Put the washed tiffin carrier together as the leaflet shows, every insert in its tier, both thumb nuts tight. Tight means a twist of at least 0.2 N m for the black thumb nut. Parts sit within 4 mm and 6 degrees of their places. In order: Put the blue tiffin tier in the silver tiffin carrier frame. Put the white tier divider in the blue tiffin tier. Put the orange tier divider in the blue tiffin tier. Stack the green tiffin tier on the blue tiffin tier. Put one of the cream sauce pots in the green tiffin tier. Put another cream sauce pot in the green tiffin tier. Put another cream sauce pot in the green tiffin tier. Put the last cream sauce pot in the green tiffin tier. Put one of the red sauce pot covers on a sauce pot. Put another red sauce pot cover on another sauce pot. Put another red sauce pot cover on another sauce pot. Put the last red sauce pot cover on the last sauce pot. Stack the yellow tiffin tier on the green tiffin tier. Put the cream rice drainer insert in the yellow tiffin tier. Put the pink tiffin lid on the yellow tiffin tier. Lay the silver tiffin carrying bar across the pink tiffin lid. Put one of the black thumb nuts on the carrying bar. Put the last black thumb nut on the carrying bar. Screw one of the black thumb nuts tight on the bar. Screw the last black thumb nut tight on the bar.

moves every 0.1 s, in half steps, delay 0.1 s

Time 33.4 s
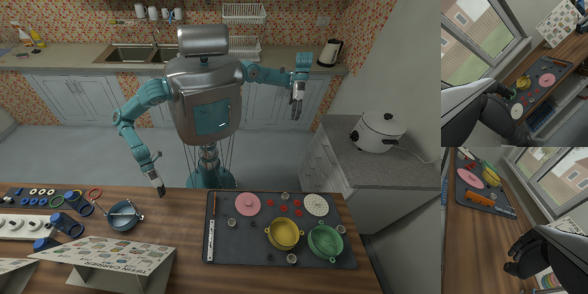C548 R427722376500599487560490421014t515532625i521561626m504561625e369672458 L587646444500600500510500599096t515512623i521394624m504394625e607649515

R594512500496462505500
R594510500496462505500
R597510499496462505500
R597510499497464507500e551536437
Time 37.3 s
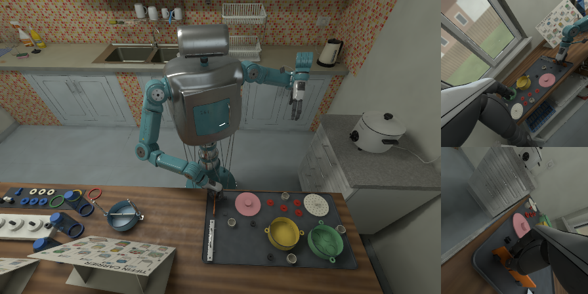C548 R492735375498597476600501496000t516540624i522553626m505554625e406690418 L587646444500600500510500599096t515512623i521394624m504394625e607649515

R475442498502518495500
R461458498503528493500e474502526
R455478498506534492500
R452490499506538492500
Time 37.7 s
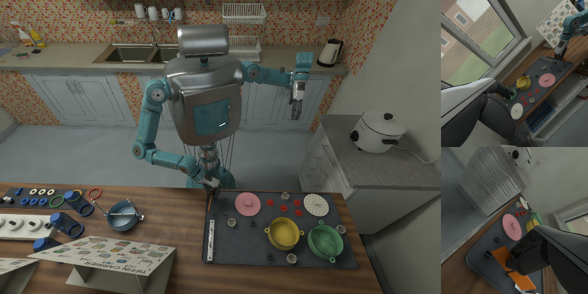C548 R488724375499597478599497484000t515539624i520553626m504554625e401689420 L587646444500600500510500599096t515512623i521394624m504394625e607649515

R451492496505538493500
R451494496505538493500
R451494496505538493500
R451494496505538493500
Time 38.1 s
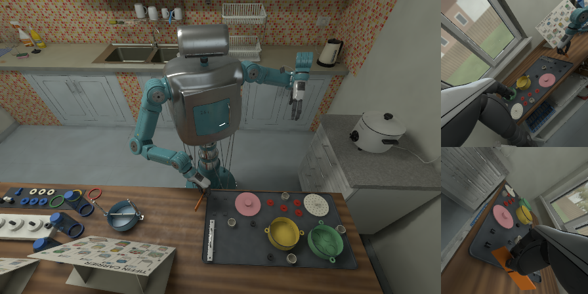C548 R477723375499598482590493458000t515539624i520553626m504554625e395690428 L587646444500600500510500599096t515512623i521394624m504394625e607649515

R451492496505538493500
R452492499505538493500
R452494499506538496500
R451494496506538496500
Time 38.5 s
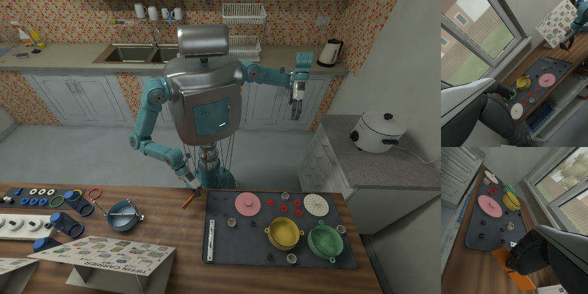C548 R467721374500599486575491434000t515539624i520553626m504554625e392690437 L587646444500600500510500599096t515512623i521394624m504394625e607649515

R451494496506538496500
R451494496506538496500
R451494496505538498500
R453492497505538498500
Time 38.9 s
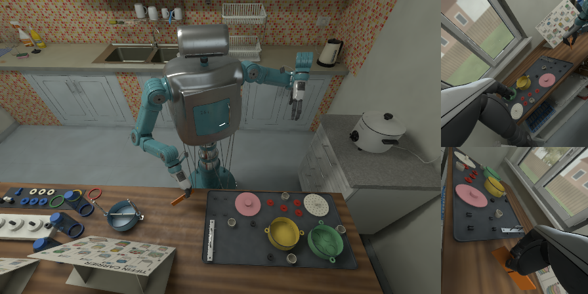C548 R457720373500600491554492416000t515539624i520553626m504554625e391691445 L587646444500600500510500599096t515512623i521394624m504394625e607649515

R452492499505538498500
R451494498505538498500
R451494496505538498500
R451494496506538501500
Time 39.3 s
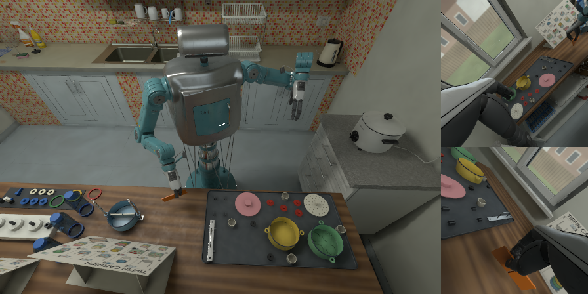C548 R447718373500600495528495404000t515539624i520553626m504554625e393692451 L587646444500600500510500599096t515512623i521394624m504394625e607649515

R453492497506538501500
R451492496506538501500
R451492496504538500500
R451494496506538501500
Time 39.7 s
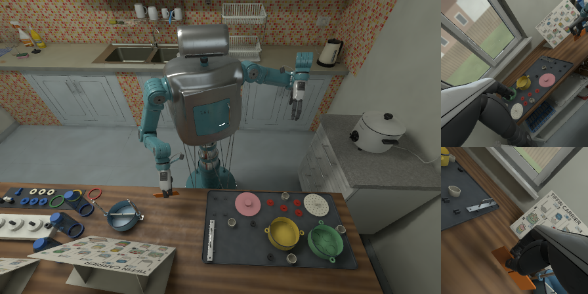C548 R435717373500600500497500400000t515539624i520553626m504554625e397694453 L587646444500600500510500599096t515512623i521394624m504394625e607649515

R453494497506538501500
R451494496505538502500
R451492498505538502500
R451492496505538502500
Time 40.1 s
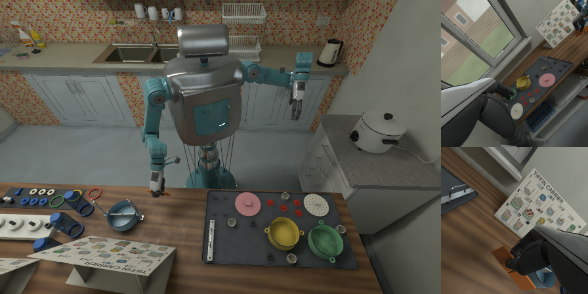C548 R426715372500600504473504404000t515539624i520553626m504554625e400696453 L587646444500600500510500599096t515512623i521394624m504394625e607649515

R451494496507538503500
R451494496507540503500
R453494497507538503500
R451492496505538504500
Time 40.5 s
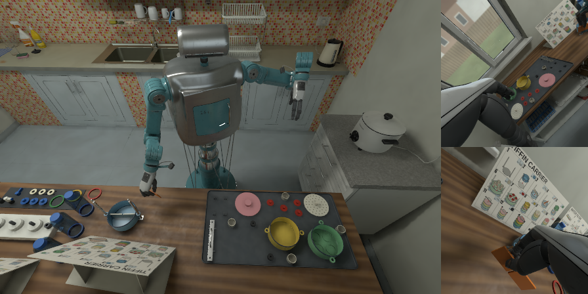C548 R416714372501600508447507415000t515539624i520553626m504554625e404697449 L587646444500600500510500599096t515512623i521394624m504394625e607649515

R451492498507538505500t501516494m500495497
R451492498507538505500
R451492496507538505500
R450492494506538507500e545506467
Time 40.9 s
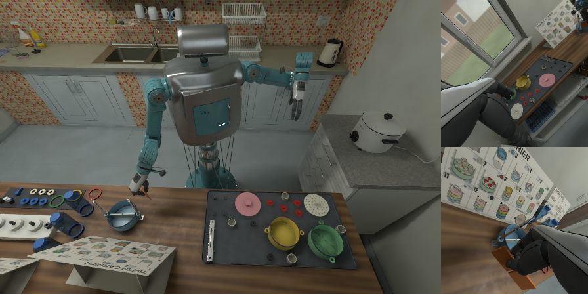C548 R406712371501599513426509433000t515539624i520553626m504553625e406697443 L587646444500600500510500599096t515512623i521394624m504394625e607649515

R450494495506538507500e576512466
R453494497506538507500e576506461
R453494497508538508500e557498455
R453494493508536508500e541492450
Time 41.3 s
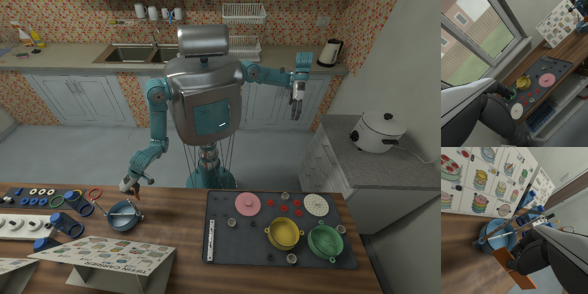C548 R395711370501599517409508460000t515539624i520553626m504554625e420698433 L587646444500600500510500599096t515512623i521394624m504394625e607649515

R451494487508536508500e526488446
R452492479507536510500e513482440
R453492467507536510500e503474434
R461496439505530509500
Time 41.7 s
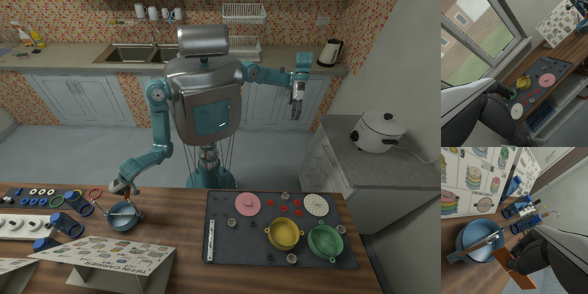C548 R386710368502598521402505483000t515539624i520553626m504554625e423696424 L587646444500600500510500599096t515512623i521394624m504394625e607649515

R471502415502522505500
R485522410500512504500
R495544421
R501558448e510480472
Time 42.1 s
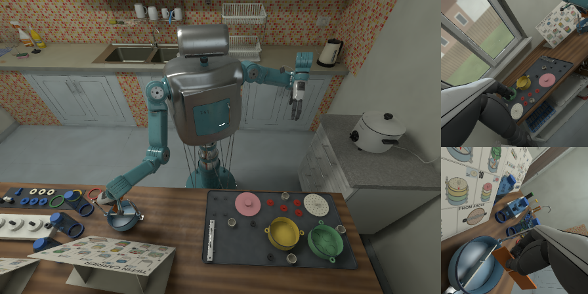C548 R379712351501597524400501500000t515539624i520553626m504554625e423685406 L587646443500600500510500599096t515512623i521394624m504394625e607649515

R502556475
R503536493
hold
R500502500
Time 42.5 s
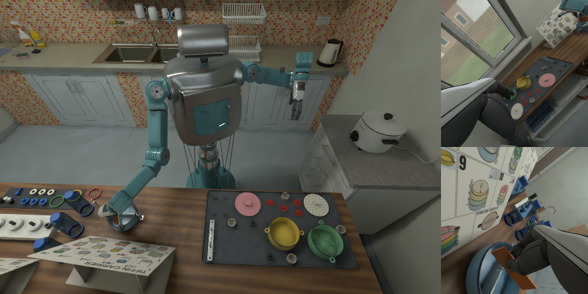C548 R380721346501597524400501500000t515539624i520553626m504554625e424684405 L587646444500600500510500599096t515512623i521394624m504394625e607649515

hold
hold
R500500500499498506500
R503504499498496514500
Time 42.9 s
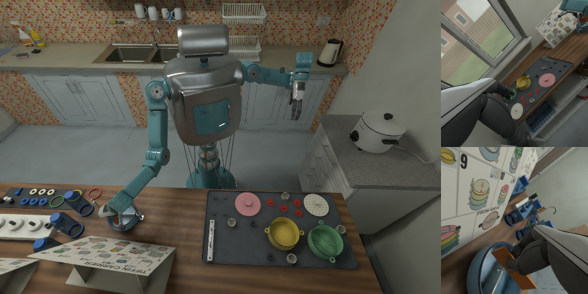C548 R379721346500597523400500500000t515539624i520553626m504554625e424685405 L587646444500600500510500599096t515512623i521394624m504394625e607649515

R503516499497496516500
R502526501496496514500
R500536500
R500536500
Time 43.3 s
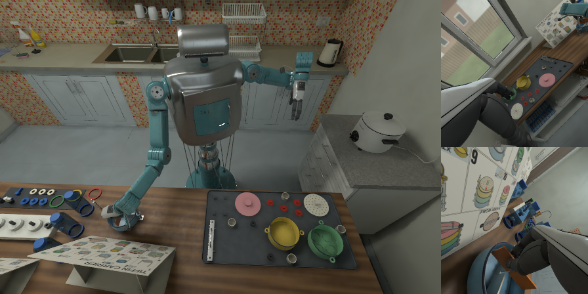C548 R379725346490597521401490497000t515539624i520553626m504554625e425687408 L587646444500600500510500599096t515512623i521394624m504394625e607649515

R500526500
hold
hold
hold
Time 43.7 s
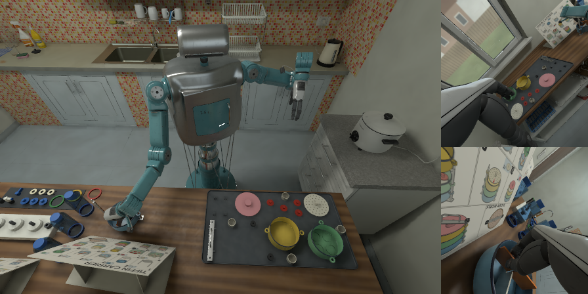C548 R379729346490597521401490497000t515539624i520553626m504554625e425687408 L587646444500600500510500599096t515512623i521394624m504394625e607649515

hold
R500502500
R500506500501500503500
R499510502
R500510500
hold
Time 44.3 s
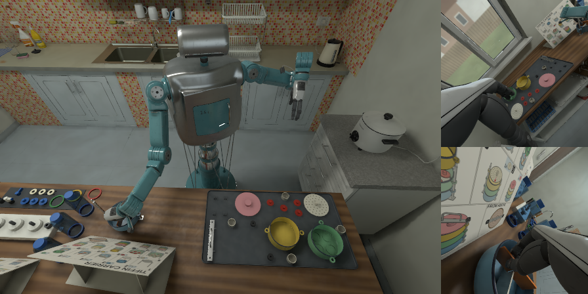C548 R379730346489597521401489497000t515539624i520553626m504554625e425687408 L587646444500600500510500599096t515512623i521394624m504394625e607649515

R500502500
hold
hold
R500510500
R500520500
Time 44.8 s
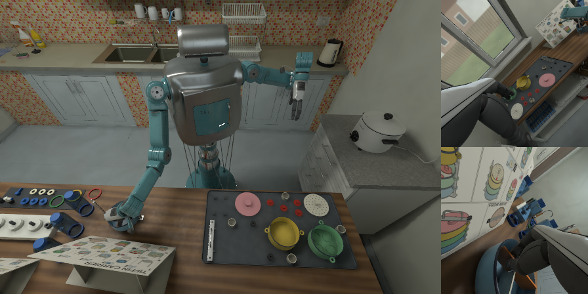C548 R379731346489597522401489497000t515539624i520553626m504554625e425687408 L587646444500600500510500599096t515512623i521394624m504394625e607649515

R500522500
R498518499
hold
hold
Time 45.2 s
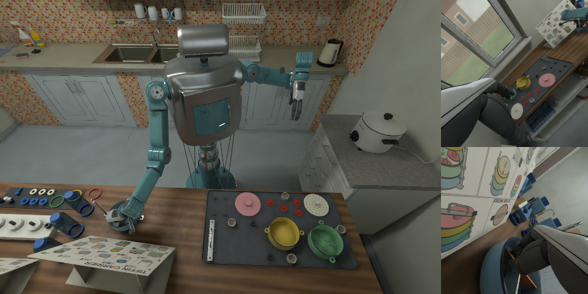C548 R379735346489597522401489497000t515539624i520553626m504554625e425687408 L587646444500600500510500599096t515512623i521394624m504394625e607649515

hold
Rt501512496i500490496m500497499
Rt500504499i500496499m500499500
Rt500499500i500501500m500501500
Rt500499500i500501500m500501500
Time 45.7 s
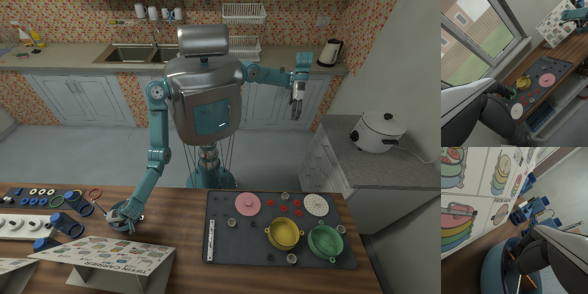C548 R379735346489597521401489497001t514538624i520553626m503554625e425687408 L587646444500600500510500599096t515512623i521394624m504394625e607649515

Rt500499500i500502500m500502500
Rt500499500i499505501m500503500
Rt501496499i499507499m500506500
Rt501494499i500513499
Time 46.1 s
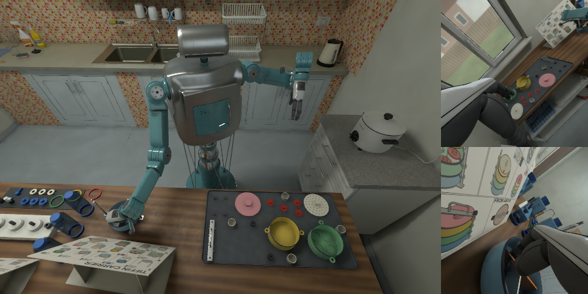C548 R379736346489597522401489497005t514536625i519553626m503557625e425687408 L587646444500600500510500599096t515512623i521394624m504394625e607649515

Rt501496500i501513500
R500500500t500499500i502504500
R500496500m501501500
R500476500t500501500
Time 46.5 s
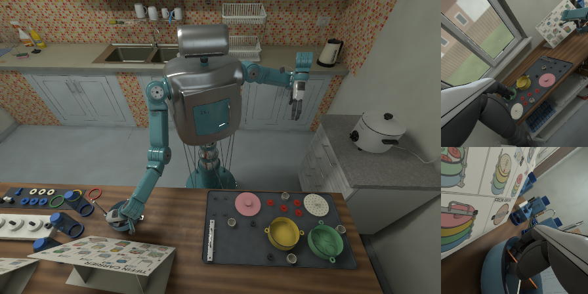C548 R379736346489597522401489497016t515532624i521564626m503561625e425687408 L587646444500600500510500599096t515512623i521394624m504394625e607649515

R503456497501496498500
R514450489502484496500i500499500
R524458480502472495500
R529474473504464495500
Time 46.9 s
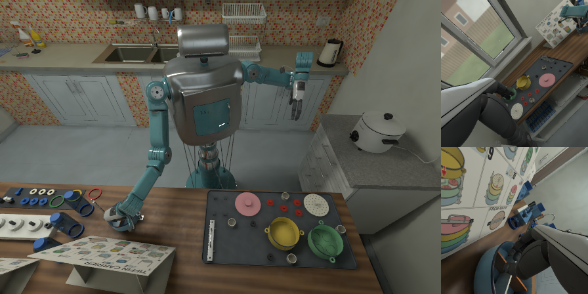C548 R382726344489597521401491486015t515532624i521562626m504562625e425688409 L587646444500600500510500599096t515512623i521394624m504394625e607649515

R530486472504462495500
R530494472505462493500
R528496471503462493500e487504505
R528496471505462493500e476502505
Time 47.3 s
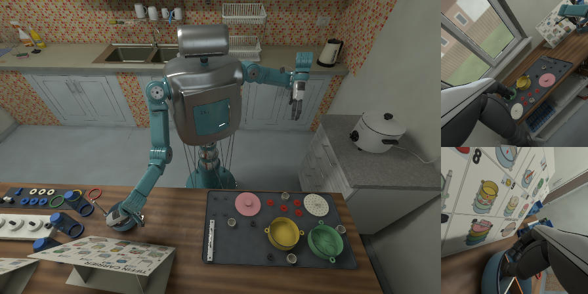C548 R388724338487597521409496460014t515532624i521561626m504562625e425688410 L587646444500600500510500599096t515512623i521394624m504394625e607649515

R530496472505462493500e481500503
R530496472505462493500
R532498472505462493500
R533496475503462493500
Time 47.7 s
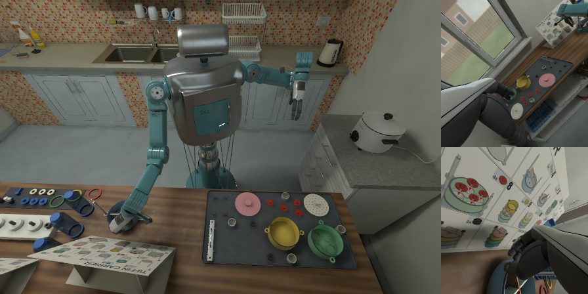C548 R393724333485597521421501439014t515532624i521561626m504562625e423688410 L587646444500600500510500599096t515512623i521394624m504394625e607649515

R531496479505462493500
R531496483505462493500
R533496484505462493500
R535496485505462493500
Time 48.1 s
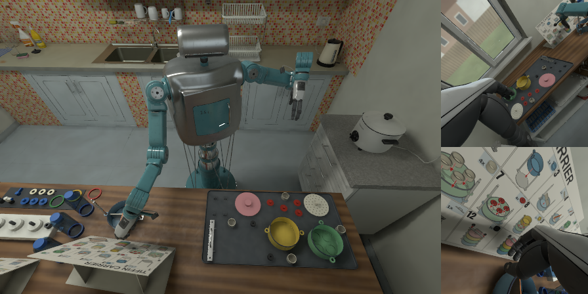C548 R400723328484597520441507419014t515532624i521561626m504562625e422688410 L587646444500600500510500599096t515512623i521394624m504394625e607649515

R534496487505462493500
R534496491505462493500
R535496494507462494500
R537496494507462494500
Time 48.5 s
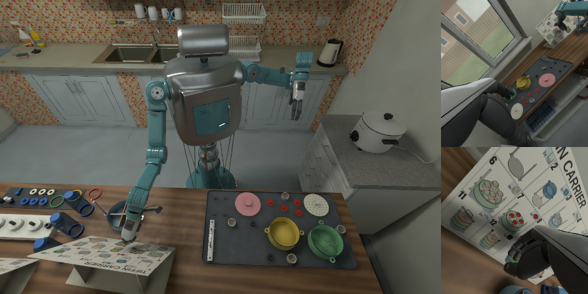C548 R407722326482596519466513407014t515532624i521561626m504562625e421688410 L587646444500600500510500599096t515512623i521394624m504394625e607649515

R538496493507462494500
R537496494507462494500
R537496496507462494500
R538496499507464494500
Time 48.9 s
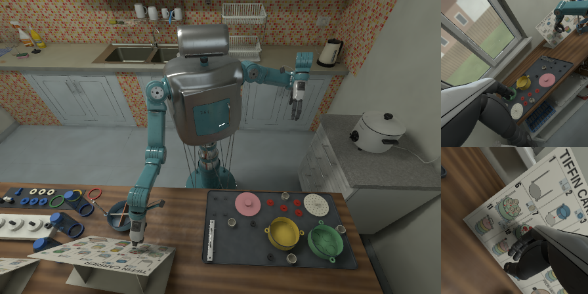C548 R416721325480596519497519402014t515532624i521561626m504562625e420687408 L587646444500600500510500599096t515512623i521394624m504394625e607649515

R538498499507464494500
R539498502507462494500
R539496502508462492500
R539496502510462493500
